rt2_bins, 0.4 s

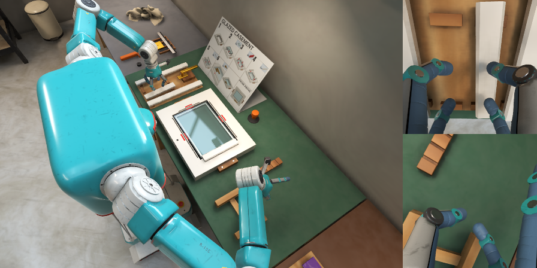R 442 -348 119, 47 -7 -88, -19 -98 -2, 16, tips 0 -14 123, 90 0 114, 0 15 123, -95 0 110. L 292 410 49, 1 -1 -100, 76 -65 1, 59, tips 0 36 123, 36 0 123, 0 -36 123, -36 0 123. Base. Camera 92 -493 967, 25 47 -85, 89 -46 1

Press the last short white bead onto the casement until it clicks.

0 128 128 128 128 128 128 224 128 128 128 128 128 128 128 128 128 128 128 128 129 119 128 128 128 130 137 128 128 128 128 128 128 128 128 128 128 128 128 128 128 128
